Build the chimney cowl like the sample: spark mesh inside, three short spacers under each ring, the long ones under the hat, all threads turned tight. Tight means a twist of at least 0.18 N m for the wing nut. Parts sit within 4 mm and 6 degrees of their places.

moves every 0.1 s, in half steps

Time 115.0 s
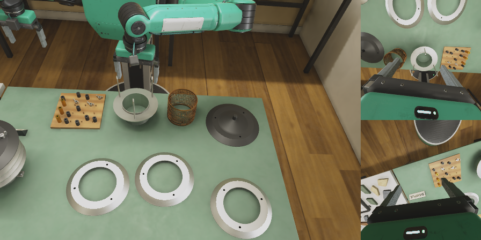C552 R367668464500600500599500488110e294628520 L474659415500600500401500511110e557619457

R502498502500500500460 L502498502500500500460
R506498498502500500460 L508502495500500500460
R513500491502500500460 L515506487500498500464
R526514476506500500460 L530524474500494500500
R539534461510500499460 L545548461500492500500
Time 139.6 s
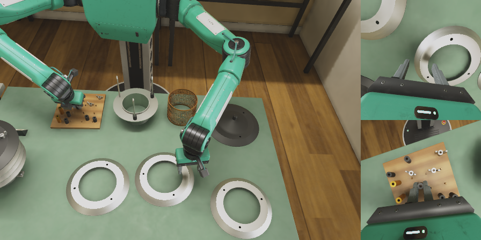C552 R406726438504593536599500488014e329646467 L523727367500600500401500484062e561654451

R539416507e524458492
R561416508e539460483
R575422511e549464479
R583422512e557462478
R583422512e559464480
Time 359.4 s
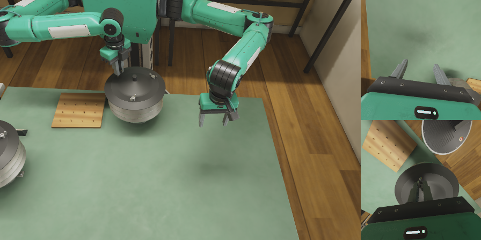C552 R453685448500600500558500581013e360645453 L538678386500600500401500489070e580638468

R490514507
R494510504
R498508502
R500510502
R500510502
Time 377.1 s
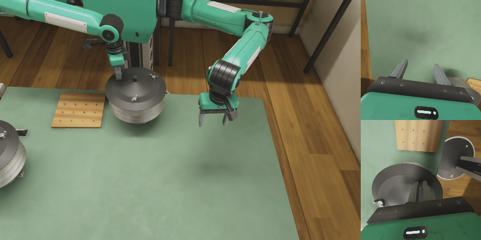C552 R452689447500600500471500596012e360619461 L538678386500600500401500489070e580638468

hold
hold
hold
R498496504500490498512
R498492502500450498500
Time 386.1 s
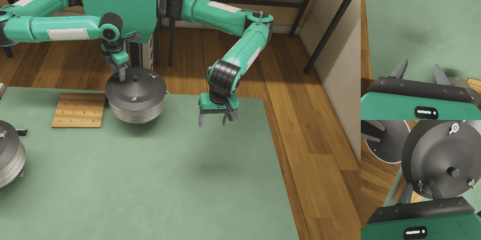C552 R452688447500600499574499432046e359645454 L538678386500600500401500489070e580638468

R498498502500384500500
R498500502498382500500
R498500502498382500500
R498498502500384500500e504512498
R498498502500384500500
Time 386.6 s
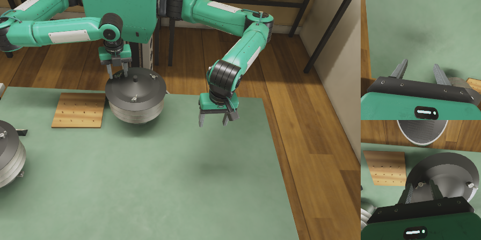C552 R452688447500600500593500536046e360649453 L538678386500600500401500489070e580637468

R498498504498382498500
R498498504498384498500
R498498502498390500500
R498500502500434500500
R498500502500478500500
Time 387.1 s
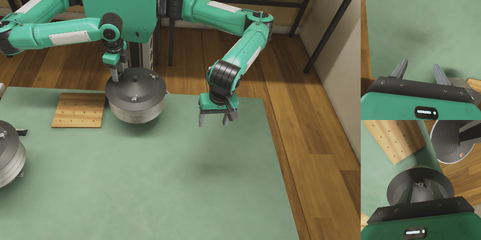C552 R452688447500600500525500597046e360653453 L538678386500600500401500489070e580637468

R498498502
hold
R498498502500500500500
hold
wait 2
R498502502500500500484
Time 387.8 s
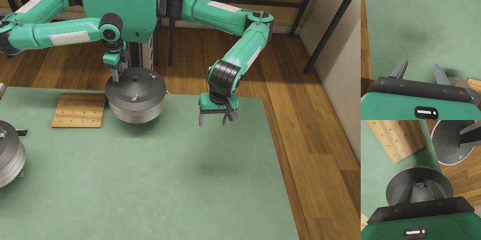C552 R452688447500600500523500597044e360653453 L538678386500600500401500489070e580637469

R500506502500500500460
R500506502500500500466
hold
hold
R498502502500508500500
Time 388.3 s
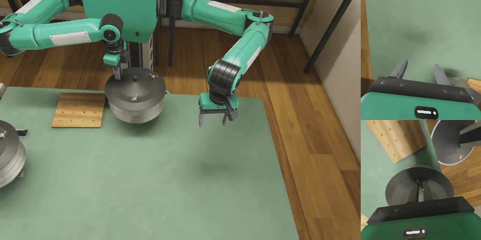C552 R452689447500600500524500597012e361653453 L538678386500600500401500489070e580637468

R498502502500550500500
R498502502500594500500
R498504504500612500500
R498504504502616500500
R500504506502618500500e496484502
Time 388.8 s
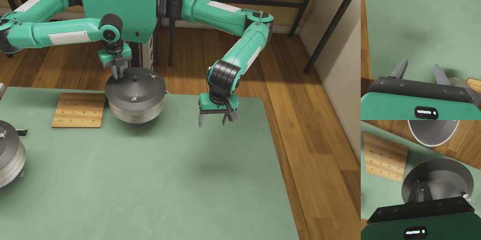C552 R452689447500600499591500541012e360651453 L538678385500600500401500489070e580637468

R500504506502618500500
R500504506502618500500
R502504506502618500500
R502504506502618500500
R504504504502620498500
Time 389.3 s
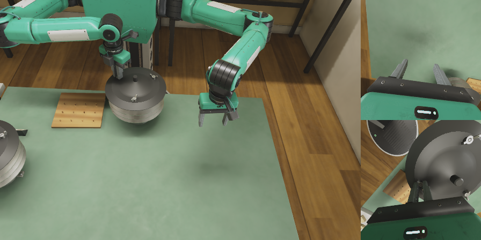C552 R451689447500600500577500436012e359646454 L538678386500600500401500489070e580638468

R504504502500616498500
R504504502500618500500
R504504500500618500500
R506504500500620498500
R506504498500618498500
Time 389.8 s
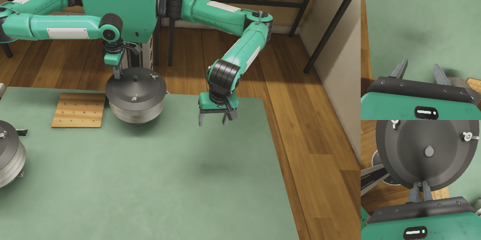C552 R452689448500600500477500403012e359642454 L538678386500600500401500489070e580638468

R504504498500618498500
R504504498500618500500e500478504
R502504498500618500500
R502504498500610500500
R502504496500600500500
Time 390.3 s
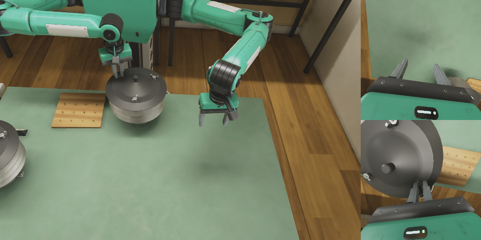C552 R452689448500600501404500471012e359636455 L539678386500600500401500489070e580638468

R500504496498588500500
R500504496498576500500
R500504496498564500500
R498504496498552500500
R498504496498534500500
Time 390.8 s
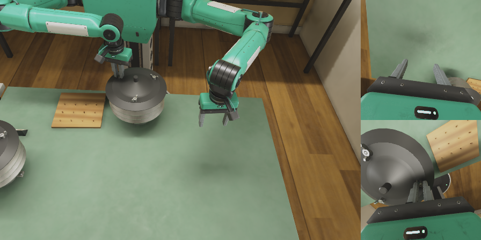C552 R452689448501600500404500527013e359632456 L538678386500600500401500489070e580638468

hold
hold
R498504496498506500510
R498504496498506500509
R498502498
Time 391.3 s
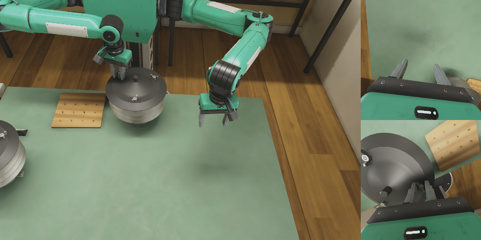C552 R452690447500600500405500530022e359632456 L538678385500600500401500489070e580638468

R498498504500502500500
R498494504
R498478504
R494460502498500500540
R474444508498500500540
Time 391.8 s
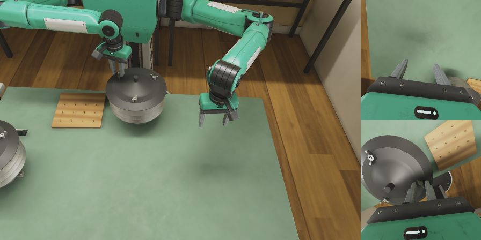C552 R451684448500600499405500531034e359630457 L539678385500600500401500489070e580638468

R453436515500500500540
R433438523500500500525
R422444526
R418450526
R425454523
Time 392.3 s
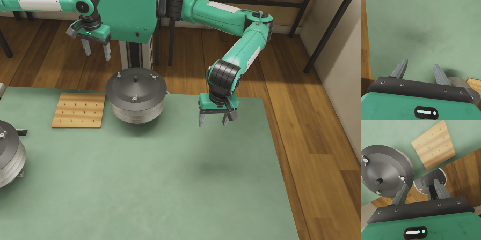C552 R432668453501600499405501531070e342624466 L538678386500600500401500489070e580638468

R439462520e448486534
R455472515
R477486510
R492496505
hold
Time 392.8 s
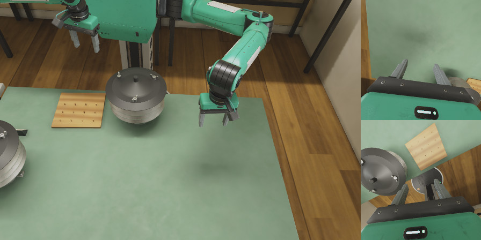C552 R425663456500600500405501531070e333621472 L539678386500600500401500489070e580638469

hold
R498498502
hold
hold
hold
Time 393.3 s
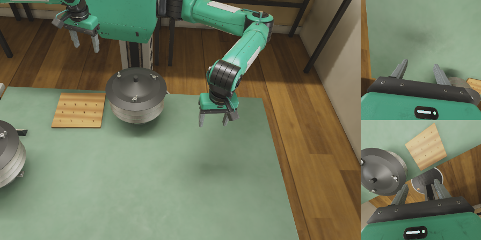C552 R425663456500600500405500531070e333621472 L538678386500600500401500489070e580637468

hold
hold
hold
hold
hold
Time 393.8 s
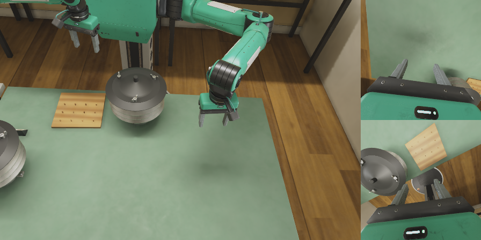C552 R425663456500600500405500531070e333621472 L538678386500600500401500489070e580637468

done
